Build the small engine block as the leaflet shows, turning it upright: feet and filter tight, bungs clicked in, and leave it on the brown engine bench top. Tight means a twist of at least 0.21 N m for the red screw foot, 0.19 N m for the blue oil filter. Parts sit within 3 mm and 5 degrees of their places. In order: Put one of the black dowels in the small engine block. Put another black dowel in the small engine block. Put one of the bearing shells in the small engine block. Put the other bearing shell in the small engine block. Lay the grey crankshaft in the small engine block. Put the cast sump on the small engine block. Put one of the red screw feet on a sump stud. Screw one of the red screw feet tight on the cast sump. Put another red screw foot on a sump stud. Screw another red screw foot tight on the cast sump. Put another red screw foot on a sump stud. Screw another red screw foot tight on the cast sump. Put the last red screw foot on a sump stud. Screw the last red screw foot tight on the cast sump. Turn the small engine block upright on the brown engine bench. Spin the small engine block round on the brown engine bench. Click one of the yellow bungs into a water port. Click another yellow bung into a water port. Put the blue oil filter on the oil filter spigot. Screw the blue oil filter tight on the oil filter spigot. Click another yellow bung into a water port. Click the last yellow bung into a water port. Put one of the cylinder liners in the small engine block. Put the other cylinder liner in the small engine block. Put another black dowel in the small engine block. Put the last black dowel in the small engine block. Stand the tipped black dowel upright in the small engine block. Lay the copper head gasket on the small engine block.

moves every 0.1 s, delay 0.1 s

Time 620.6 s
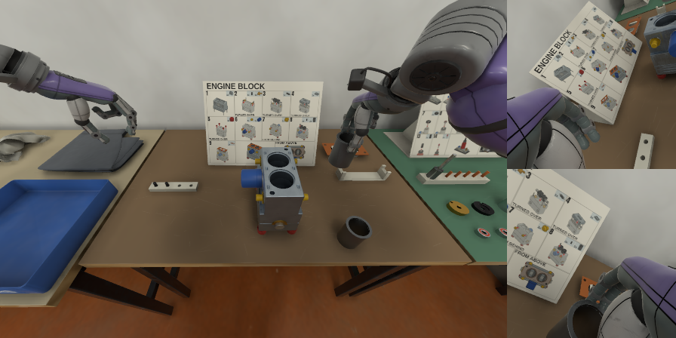C545 R553555335501600502520498598047t515516624i524578625m506577625r490542556e608532271 L417553338500600500430500429038t515480624i524427625m506427625r490460566e379534258 E500545

R466483498501482500500
R466483499500481500500
R465482499500481500500
R466483499500482500500
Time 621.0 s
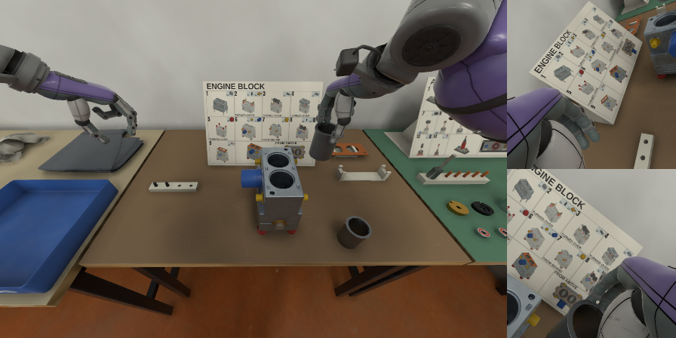C545 R538548334501600502493498600047t515516624i524578625m506577625r490542556e603530278 L417553338500600500430500429038t515480624i524427625m506427625r490460566e379534258 E500545

R466483499500481501500
R467484499501482501500e484493514
R467488498501482500500e484492513
R472503498500485500500
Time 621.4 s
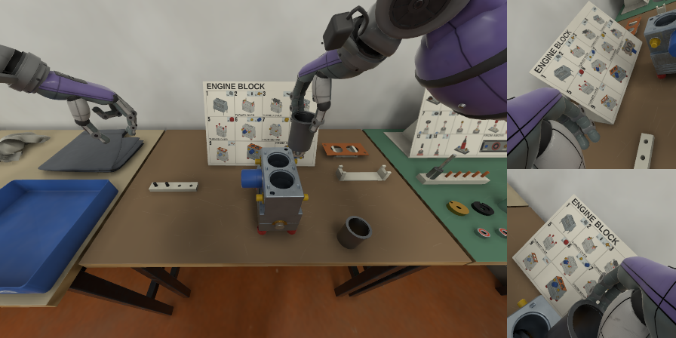C545 R524541334500600503466497594047t515516624i524578625m506577625r490542556e596527285 L417553338500600500430500429038t515480624i524427625m506427625r490460566e379534258 E500545

R480518499500489500500
R490523500
R497517500
R500509499
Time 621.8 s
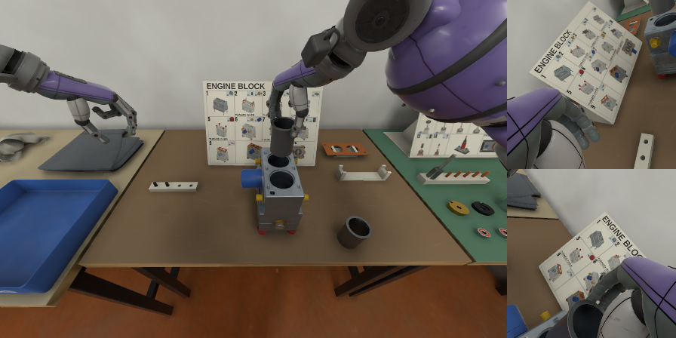C545 R515547333500600503451497587047t515516624i524578625m506577625r490542556e592530288 L417553338500600500430500429038t515480624i524427625m506427625r490460566e379534258 E500545

hold
hold
hold
R500505501501499500500
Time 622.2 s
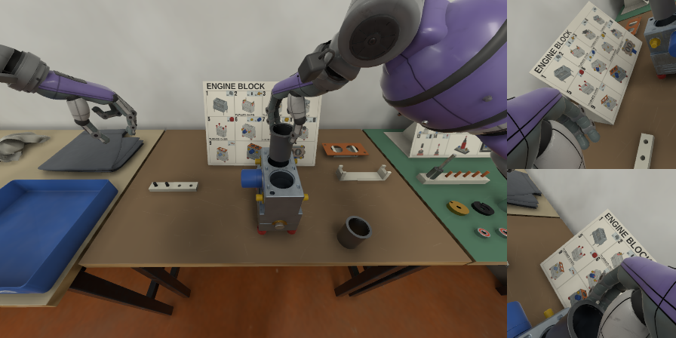C545 R515548333500600503451497587047t515516624i524578625m506577625r490542556e592531288 L417553338500600500430500429038t515480624i524427625m506427625r490460566e379534258 E500545

R499511500
R499511500
R499508500
R500507500
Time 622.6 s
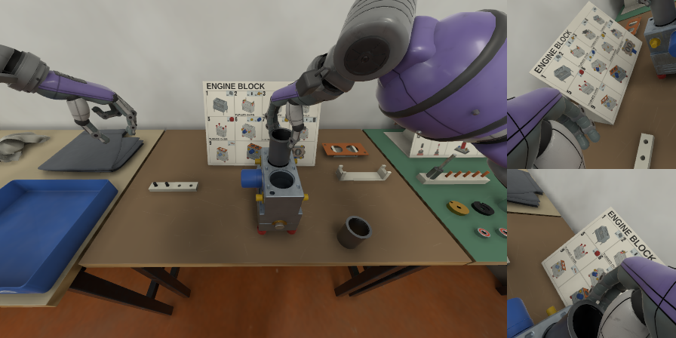C545 R514552333500600504450496587047t515516624i524578625m506577625r490542556e593533287 L417553338500600500430500429038t515480624i524427625m506427625r490460566e379534258 E500545

R500507499
R500504499
R500501500
hold
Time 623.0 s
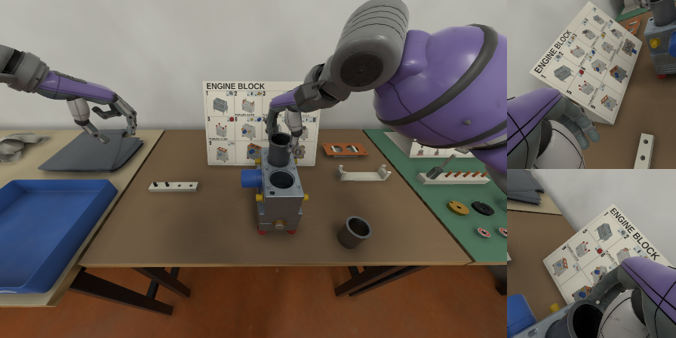C545 R514555333500600504450496587047t515516624i524578625m506577625r490542556e593535287 L417553338500600500430500429038t515480624i524427625m506427625r490460566e379534258 E500545

hold
R500507500
R500515500
R500519500
R500518499
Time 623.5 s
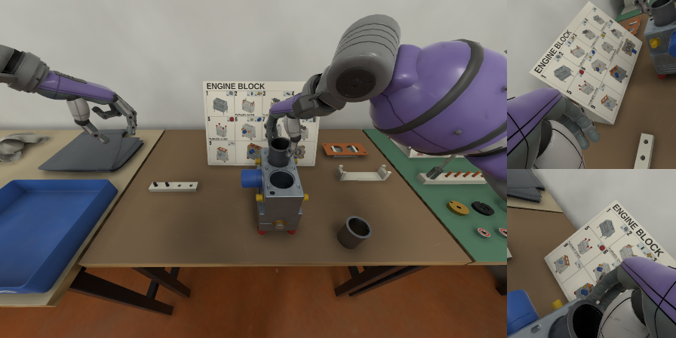C545 R514560333500600504450496587047t515516624i524578625m506577625r490542556e594538286 L417553338500600500430500429038t515480624i524427625m506427625r490460566e379534258 E500545

R500515499
R500511500
R500505500
hold
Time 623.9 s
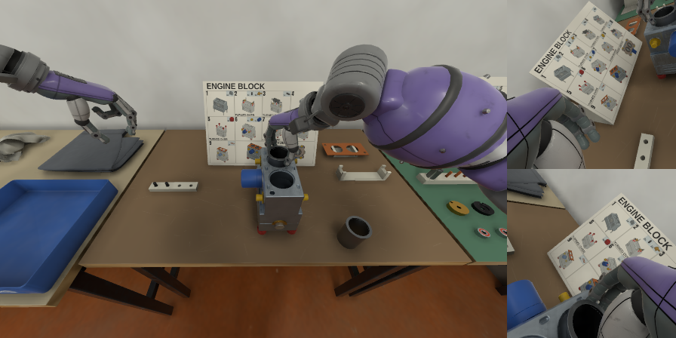C545 R514565333500600504450496587047t515516624i524578625m506577625r490542556e594540285 L417553338500600500430500429038t515480624i524427625m506427625r490460566e379534258 E500545

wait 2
R500499500t501515498i499491499m500493499
Rt500499500i500499500m500499500
R500498500i500501500m500501500
Rt500499500i500502500m500502500
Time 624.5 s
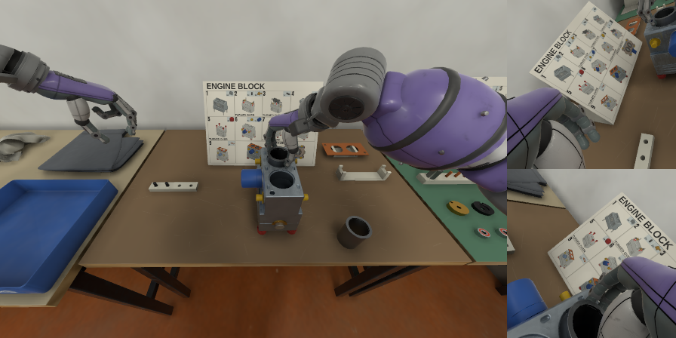C545 R514566333500600504450496587048t515514624i524578626m506577626r490542556e594541285 L417553338500600500430500429038t515480624i524427625m506427625r490460566e379534258 E500545

R500498500t500499500i500502500m500502500
R500497500i500503500m500502500
R500495500t500494500i500508500m500508500r500499504
R500492500t500490500i500511500m500512500r500498506
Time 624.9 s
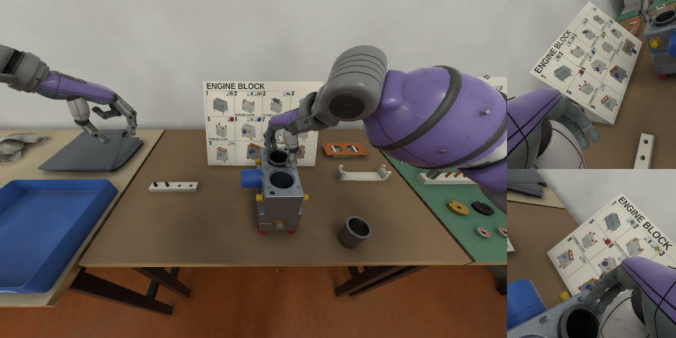C545 R514565333500600504450496587055t515511624i524582626m506580626r490542556e594540285 L417553338500600500430500429038t515480624i524427625m506427625r490460566e379534258 E500545

R500482500t500491500r500498506
R500473499500499500500t500495500i500504500r500499505e499483504
R504468496500496500500t500499500r500500504
R510471493500493500500
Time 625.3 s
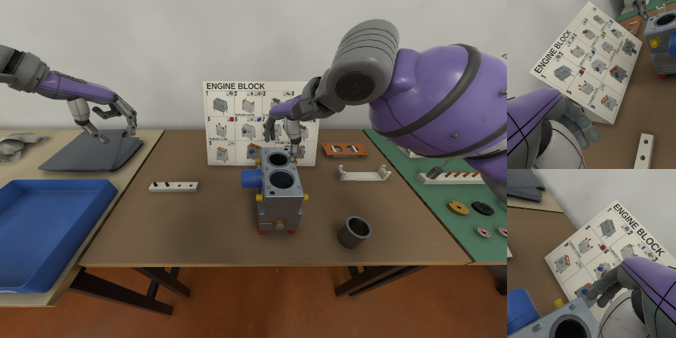C545 R515556333500600504449496586075t515502625i524592626m506592626r490540564e594534286 L417553338500600500430500429038t515480624i524427625m506427625r490460566e379534258 E500545

R517486489500488500500
R523502485499483499500r500500501
R526511483499480499500
R525512482499480500500
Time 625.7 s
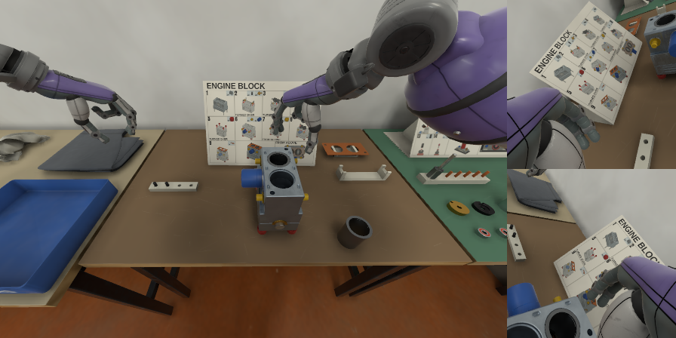C545 R521551329500600504436497576075t515502625i524592626m506592626r490540566e600534281 L417552338500600500430500429038t515480624i524427625m506427625r490460566e379534258 E500545

R525512482499480500500
R525512482499480500500
R525512483499481500500
R525512483499481499500
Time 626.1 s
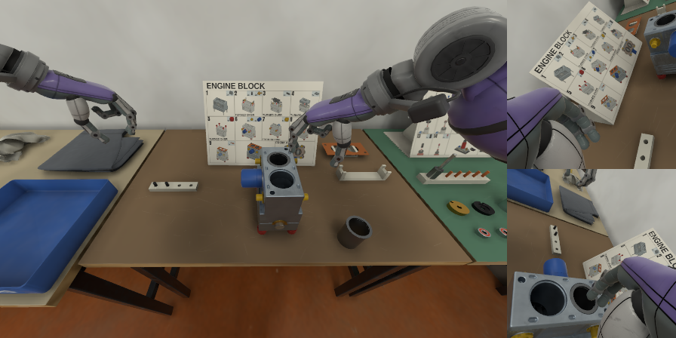C545 R532556321499600503416497554075t515502625i524592626m506592626r490540566e610537269 L417552338500600500430500429038t515480624i524427625m506427625r490460566e379534258 E500545

R526512483499480499500
R525512483499480499500
R525512483499480499500
R525512483499481499500
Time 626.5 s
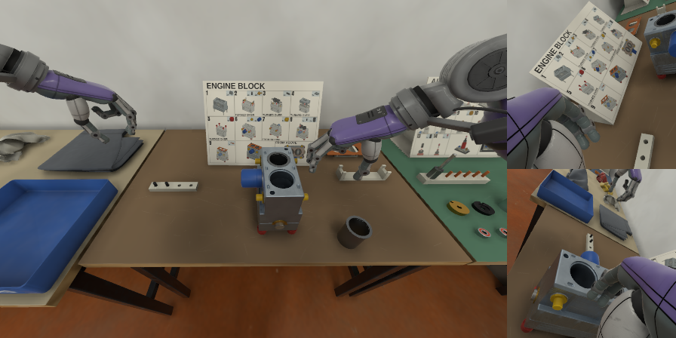C545 R543561313499600502404498528075t515502625i524592626m506592626r490540566e616537259 L417552338500600500430500429038t515480624i524427625m506427625r490460566e379534258 E500545

R526512482499481500500
R525512482499481499500
R525513482499480499500
R524516484499481499500e505496487
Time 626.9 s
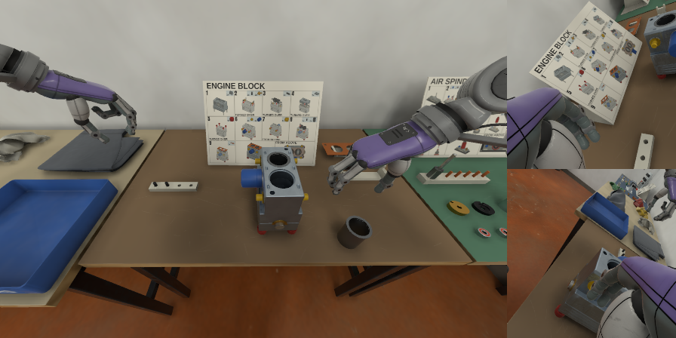C545 R554567305499600501400499497075t515502625i524592626m506592626r490540566e620537250 L417552338500600500430500429038t515480624i524427625m506427625r490460566e379534258 E500545

R520526487499484499500
R515534490499488499500
R509531494499493499500
R503522498
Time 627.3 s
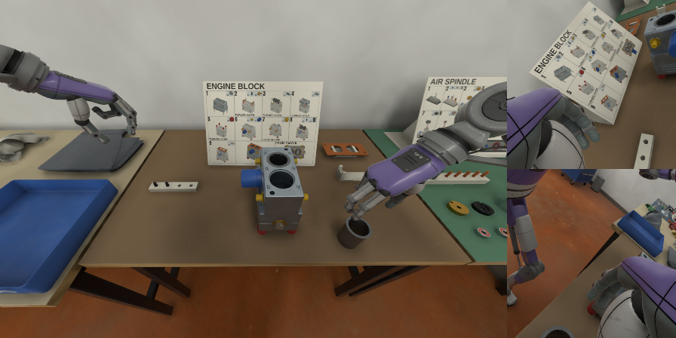C545 R562577300500600500403500477075t515502625i524592626m506592626r490540566e621537246 L417553338500600500430500429038t515480624i524427625m506427625r490460566e379534258 E500545

R500511499500500500500
hold
R500500500
hold
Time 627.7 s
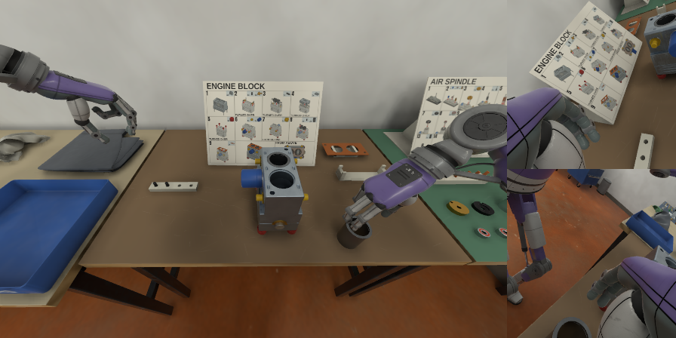C545 R563583299500600500403500475075t515502625i524592626m506592626r490540566e621538246 L417553338500600500430500429038t515480624i524427625m506427625r490460566e379534258 E500545

hold
R500503500
R500508501
R499515502
R499519502
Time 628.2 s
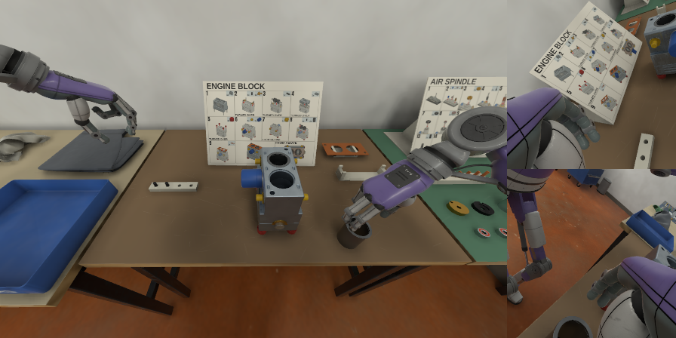C545 R563584299500600500403500475075t515502625i524592626m506592626r490540566e621538246 L417553338500600500430500429038t515480624i524427625m506427625r490460566e379534258 E500545

R499521501
R500519500
R500515500
R500509500
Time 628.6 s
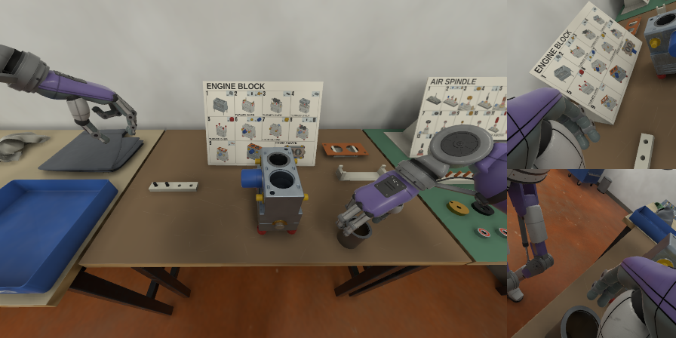C545 R562593300500600500403500475075t515502625i524592626m506592626r490540566e620541246 L417553338500600500430500429038t515480624i524427625m506427625r490460566e379534258 E500545

R500505500
hold
hold
hold
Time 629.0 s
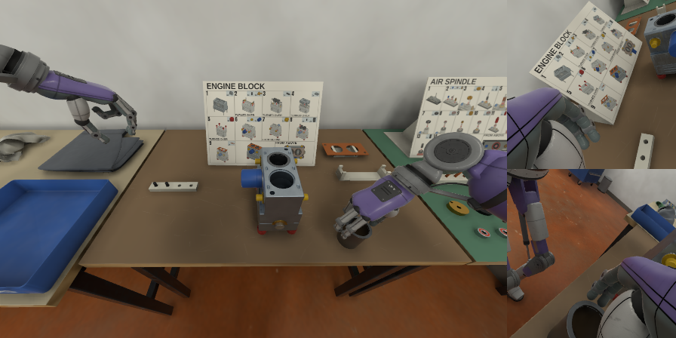C545 R562595300500600500403500475075t515502625i524592626m506592626r490540566e620542246 L417553338500600500430500429038t515480624i524427625m506427625r490460566e379534258 E500545

Rt500504500i500497500m500495500
hold
Rt500504500i500497500
Rt500504500i500497500m500495500
Rt500504500i500497500m500495500
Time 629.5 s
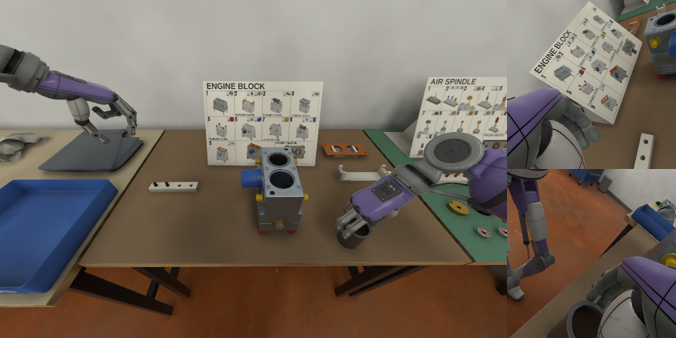C545 R562595300500600500403500475066t515506625i524588626m506586626r490540566e620542246 L417553338500600500430500429038t515480624i524427625m506427625r490460566e379534258 E500545

Rt500504500i500496500m500495500
Rt500504500i500496500m500495500
Rt500504500i500496500m500495500
Rt500504500i500496500m500495500
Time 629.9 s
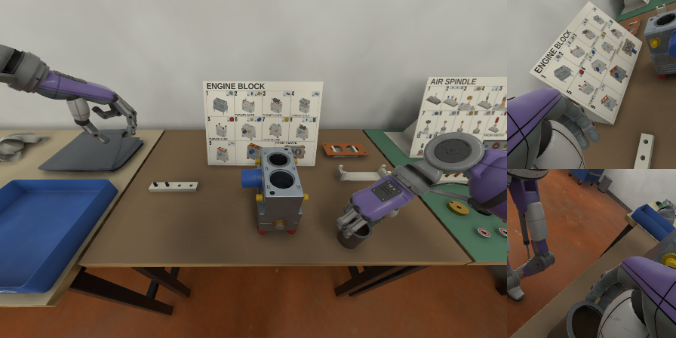C545 R562595300500600500403500475057t515511625i524584626m506581626r490540566e620542246 L417553338500600500430500429038t515480624i524427625m506427625r490460566e379534258 E500545

Rt500504500i500495500m500494500
Rt500499500i500495500m500500499
Ri500495500
Rt500506500i499498500m500496499
Rt501519498i499494499m500490498r500500497
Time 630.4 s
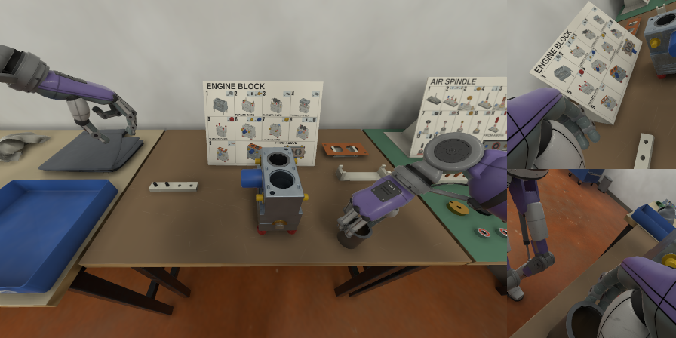C545 R562595300500600500403500475053t515511625i524579626m506579625r490540566e620542246 L417553338500600500430500429038t515480624i524427625m506427625r490460566e379534258 E500545

Rt502529495i499489498m500485497
Rt502530493i499487497m500485496r500500497
R500497500t502530493i499485498m500484496r500500497
R500495500i498485497m500484495r500500497
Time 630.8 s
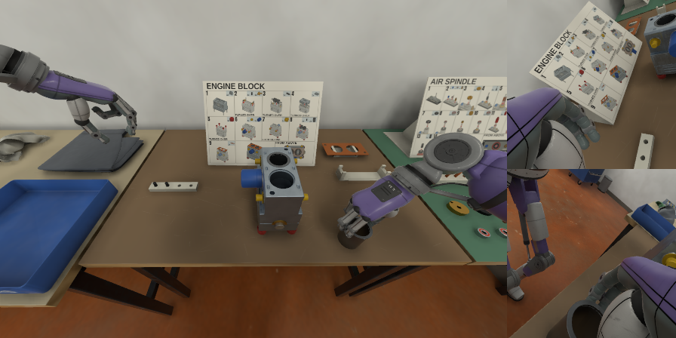C545 R562596300500600500403500475047t515515624i524578625m506577625r490540563e620542246 L417553338500600500430500429038t515480624i524427625m506427625r490460566e379534258 E500545

R500491500m500483495
R499486500r500500497
R499484500
R500488500
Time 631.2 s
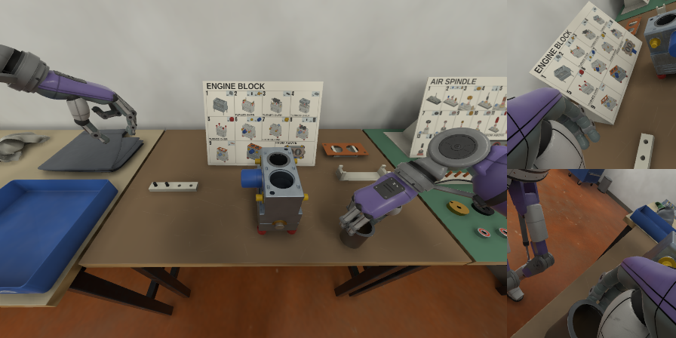C545 R562591300500600500403500475047t516516624i524578625m506577625r490540559e620541246 L417553338500600500430500429038t515480624i524427625m506427625r490460566e379534258 E500545

R500493500i499485498r500501498
hold
hold
Rt501528493r500501499
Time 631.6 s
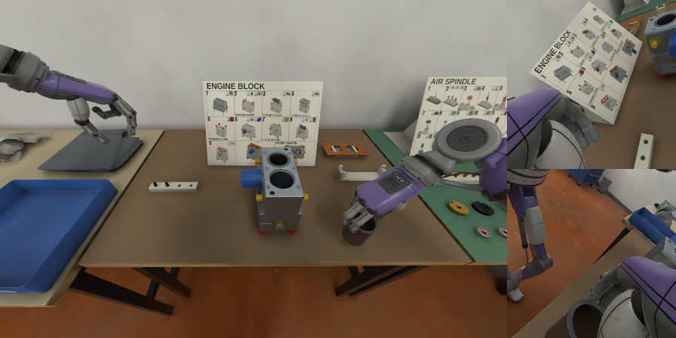C545 R562589300500600500403500475047t516516624i524578625m506577625r490541557e620540246 L417553338500600500430500429038t515480624i524427625m506427625r490460566e379534258 E500545

hold
R500495500
R500489500
R500477500
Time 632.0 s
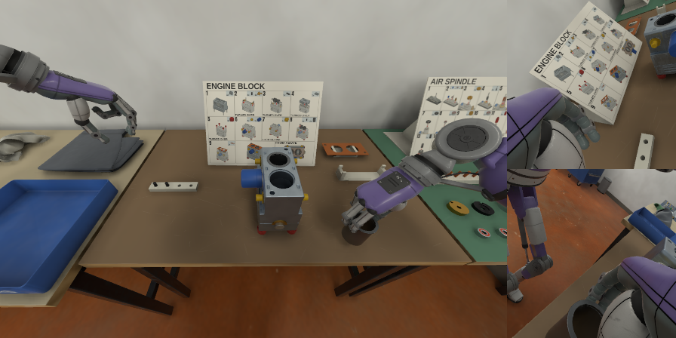C545 R562588300500600500403500475047t515516624i524578625m506576625r490542556e620540246 L417553338500600500430500429038t515480624i524427625m506427625r490460566e379534258 E500545

R500464500
R499454500500501500500e501488503
R497450501500502500500e499487508
R491451503500506500500
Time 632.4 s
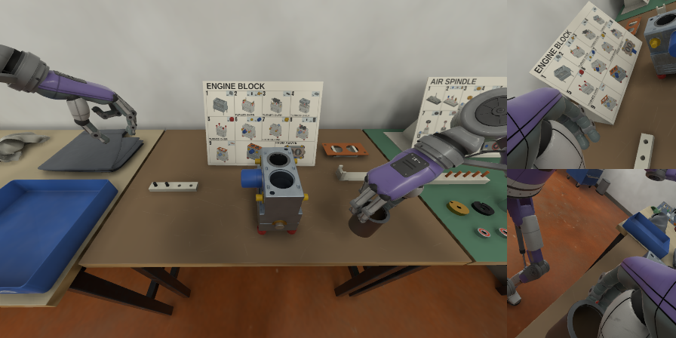C545 R562572300500600500403500476047t515516624i524578625m506576625r490542556e620535248 L417553338500600500430500429038t515480624i524427625m506427625r490460566e379534258 E500545

R481456507500511500500
R474465509501516500500
R472475510501518500500
R471481510501519501500
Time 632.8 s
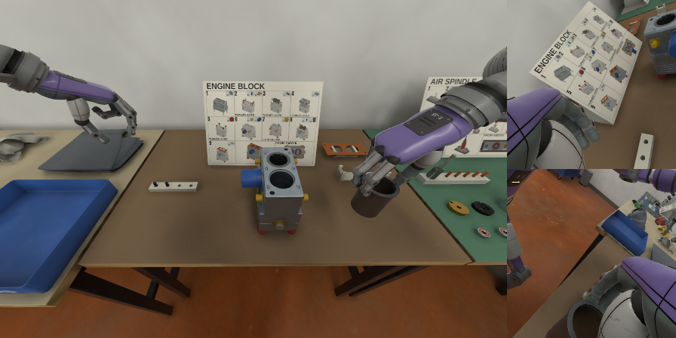C545 R555557302500600501401501490047t515516624i524578625m506576625r490542556e619534253 L417553338500600500430500429038t515480624i524427625m506427625r490460566e379534258 E500545

R470484510501519501500
R471486510501518501500
R471485510501518501500
R471485510501519501500
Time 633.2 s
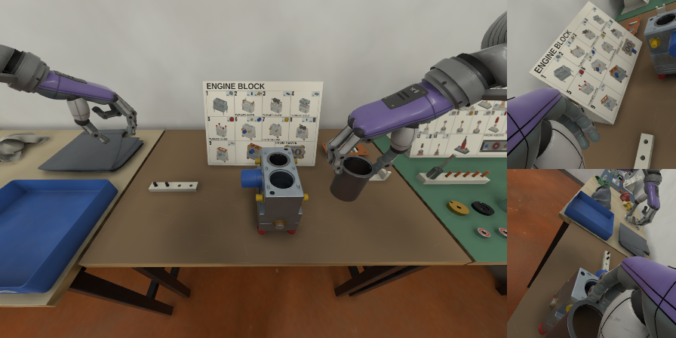C545 R543550307500600502401500517047t515516624i524578625m506576625r490542556e615533260 L417553338500600500430500429038t515480624i524427625m506427625r490460566e379534258 E500545

R471485510501519501500
R470485510501519501500
R471486510501518501500e484488523
R471487510501518501500
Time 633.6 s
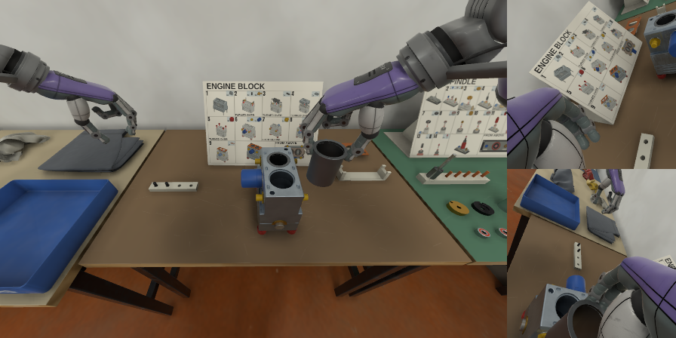C545 R529543312500600503412499547047t515516624i524578625m506576625r490542556e608529273 L417553338500600500430500429038t515480624i524427625m506427625r490460566e379534258 E500545

R472487510501518501500
R474497509501517501500
R479513507500514501500
R487522504500508500500
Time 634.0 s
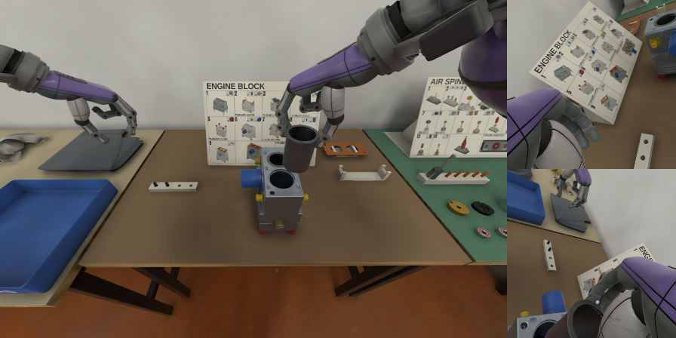C545 R518540316500600504425498566047t515516624i524578625m506576625r490542556e601526280 L417553338500600500430500429038t515480624i524427625m506427625r490460566e379534258 E500545

R495520501t503528494r500501499
R499513500501501500500
hold
hold
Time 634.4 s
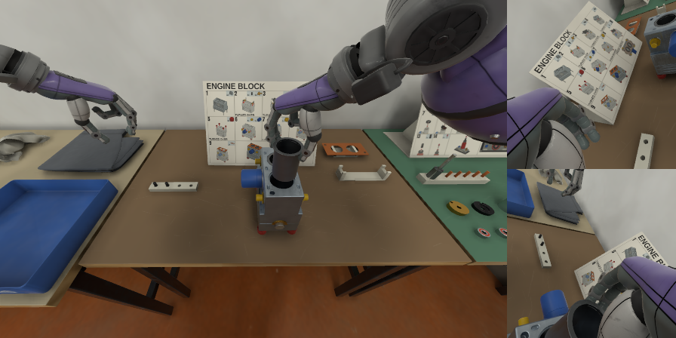C545 R515548317500600504430497571047t516515624i524578625m506576625r490543556e599530282 L417553338500600500430500429038t515480624i524427625m506427625r490460566e379534258 E500545

hold
R500506500
R499512500501500501500
R499512500
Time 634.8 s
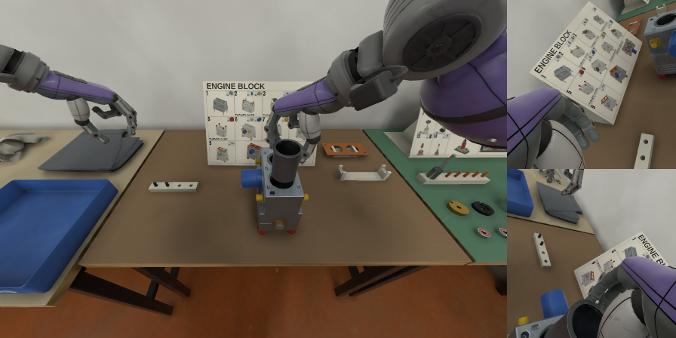C545 R515549317500600504430497571047t516515624i524578625m506576625r490543555e600530281 L417553338500600500430500429038t515480624i524427625m506427625r490460566e379534258 E500545

R500509500
R500508499
R500506500
R500503500
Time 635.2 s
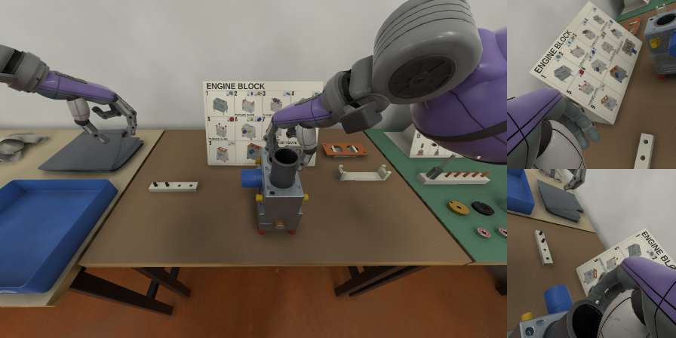C545 R515554317500600505430496571047t516515624i524578625m506576625r490543555e601533280 L417553338500600500430500429038t515480624i524427625m506427625r490460566e379534258 E500545

hold
hold
hold
R500507500
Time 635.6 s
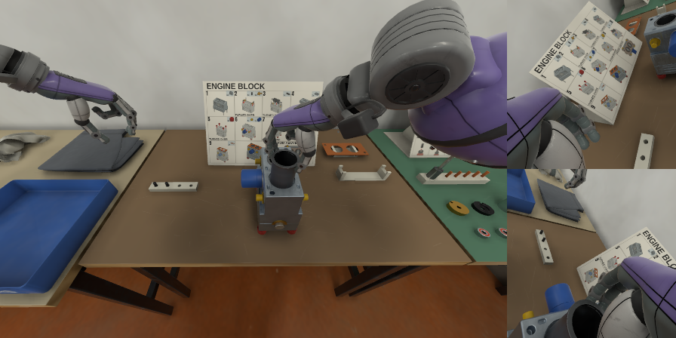C545 R515555317499600505430496571047t516515624i524578625m506576625r490543555e601534280 L417553338500600500430500429038t515480624i524427625m506427625r490460566e379534258 E500545

R500515500
R500519500
R500518499t501529494i499486498e503506496
R500515499e503504496
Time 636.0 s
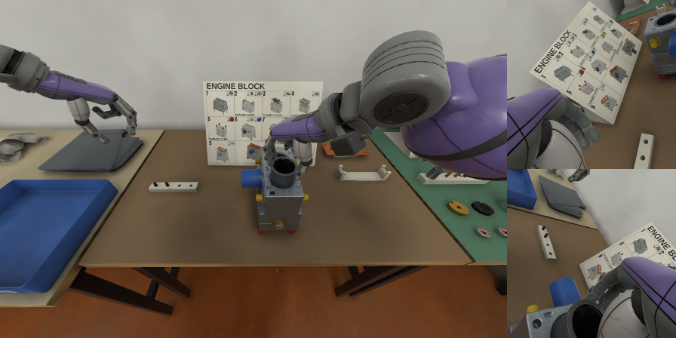C545 R515561317500600505430496571047t516515624i524578625m506576625r490543555e601536279 L417553338500600500430500429038t515480624i524427625m506427625r490460566e379534258 E500545

R500510500
R500506500
hold
hold
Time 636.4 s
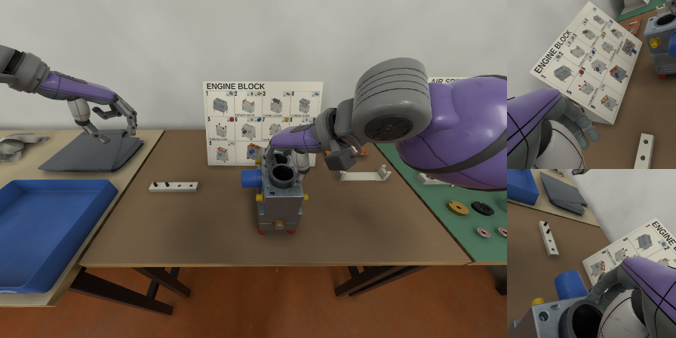C545 R515566317500600505430496571047t515515624i525578626m506576625r490543555e602538278 L417553338500600500430500429038t515480624i524427625m506427625r490460566e379534258 E500545

hold
Lt500501500i500498500
Lt500508502i499490502m499508496
Lt500519501i496479501m499522480
Lt500527500i495476500m499528461
Lt500525497i494478497m500520456
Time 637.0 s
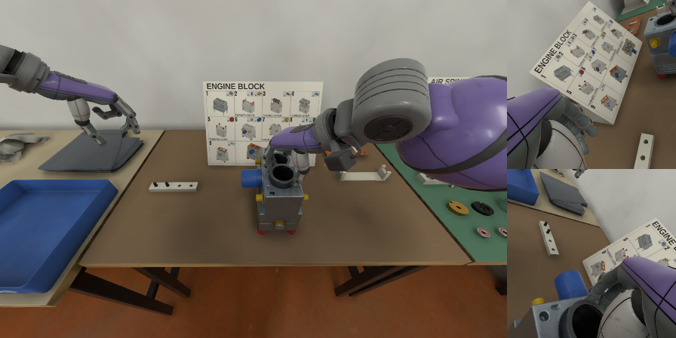C545 R515566317500600505430496571047t515515624i525578626m506576625r490543555e602538278 L417553338500600500430500429049t515492626i521412627m506443613r490460566e379534258 E500545

Li498487497m500508472
Li496494498m501500488
Lm501500496
hold
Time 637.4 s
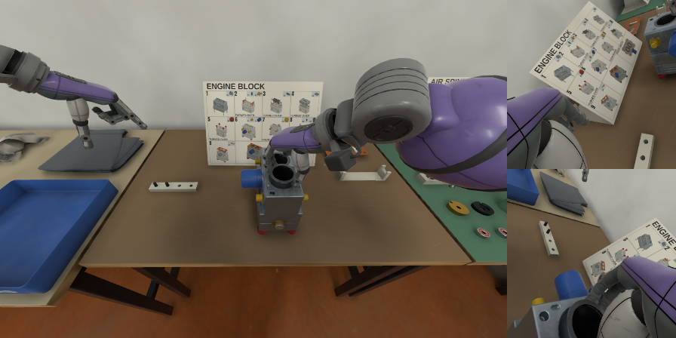C545 R515566317500600505430496571047t515515624i525578626m506576625r490543555e602538278 L417553338500600500430500429071t515512623i516395624m506456576r490460566e379534258 E500545

hold
hold
Rt502522496i498490499m499487497 L501505501t500492502i500503501
Rt500508499i499496500m500496499 L503513502t500487501i500508501
R500498500t500499500i500501500m500501500 L505524504500501500500t500484501i500512501
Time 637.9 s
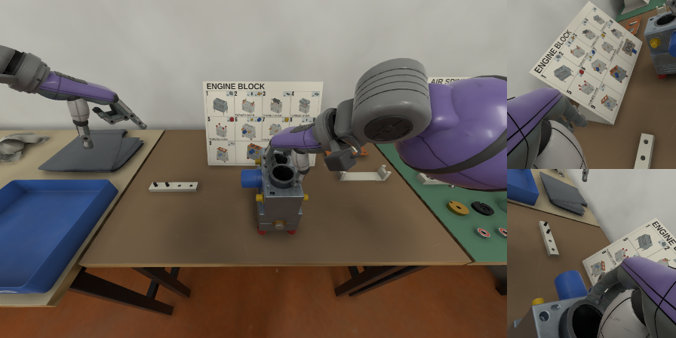C545 R515566317499600505430496571047t515515624i524578626m506576625r490543555e602538278 L418554338500600500430500429067t515509624i515397625m506456574r490460566e379535258 E500545

Rt500499500 L507534505t500488500i500510500
R500497500t500499500i500502500m500501500 L508540507t500489500
Rt500499500i500502500m500502500 L509544508t500487500i500507499
R500496500t500496500i500505500m500506500r500499502 L510546508t500487500i500511500
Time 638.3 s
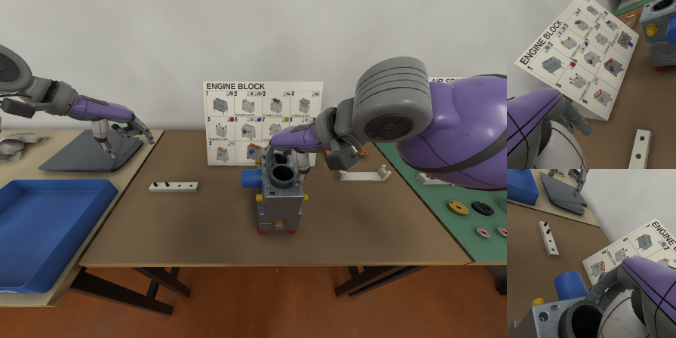C545 R515565317500600505430496571052t515512625i525580626m506578626r490543555e602538278 L420567340500600500429500429046t515494624i515410626m506456574r490460566e379538258 E500545

R500492500t500490499i500511499m500512499r500499505 L509546507t500489500i500512500
R500484500i499509499r500499505 L509542507t500491500i500512500
R503477501t500495500i499505500m500506500r500499505 L508539506t500492500i500512500
R515478505i499500500m500501500r500499505 L506527505t500499500i500506500
